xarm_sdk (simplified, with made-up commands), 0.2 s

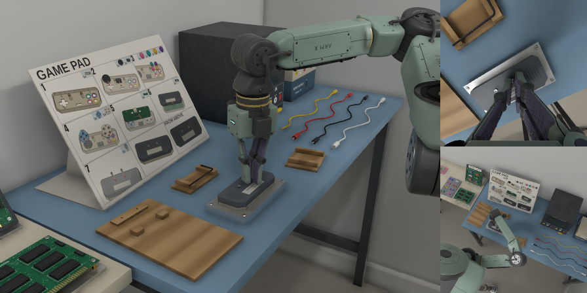R 581 -21 52, 0 0 -100, -48 -88 0, 5. Base. Camera 152 703 487, 52 -75 -41, -82 -57 0
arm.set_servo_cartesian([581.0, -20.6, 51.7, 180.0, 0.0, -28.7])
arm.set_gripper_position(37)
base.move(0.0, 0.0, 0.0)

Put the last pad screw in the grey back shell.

arm.set_servo_cartesian([583.2, -18.6, 52.3, 180.0, 0.0, -60.3])
arm.set_gripper_position(0)
base.move(0.0, 0.1, 0.0)
